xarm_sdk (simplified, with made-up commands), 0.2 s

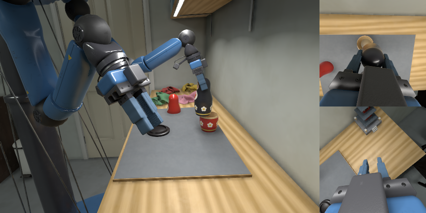R 461 -436 296, 51 -29 -81, -50 -87 0, 28. L 670 73 253, 34 -6 -94, -17 -98 0, 60. Base. Camera 498 -786 449, -4 95 -32, 100 3 -6
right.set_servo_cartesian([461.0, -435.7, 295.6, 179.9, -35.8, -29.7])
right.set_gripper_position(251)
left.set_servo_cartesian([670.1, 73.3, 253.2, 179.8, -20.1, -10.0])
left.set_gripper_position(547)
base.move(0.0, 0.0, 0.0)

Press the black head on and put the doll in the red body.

right.set_servo_cartesian([460.3, -435.8, 295.9, 179.9, -35.8, -29.7])
left.set_servo_cartesian([694.5, 95.8, 252.4, 180.0, -20.6, -9.5])
left.set_gripper_position(458)
base.move(-0.1, -0.1, 0.0)
